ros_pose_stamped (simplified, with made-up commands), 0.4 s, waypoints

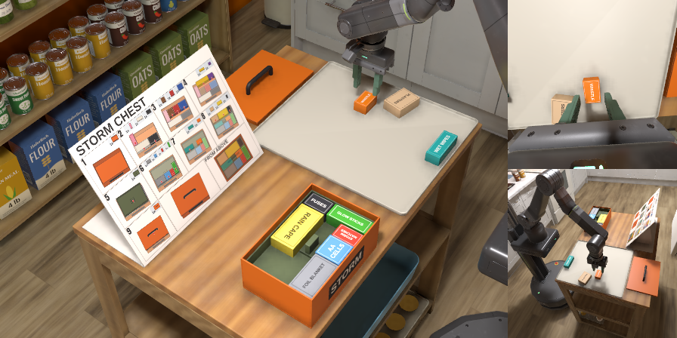R 616 -175 71, 0 -1 -100, 100 -1 0, 45. Camera -40 1092 1215, 44 -54 -71, -80 -60 -4
pose: {position: {x: 0.6157, y: -0.1750, z: 0.0710}, orientation: {x: 0.710, y: 0.704, z: -0.001, w: 0.004}}
gripper: {position: 0.0449}

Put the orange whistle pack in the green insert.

pose: {position: {x: 0.6167, y: -0.1753, z: 0.0405}, orientation: {x: 0.710, y: 0.704, z: -0.001, w: 0.004}}
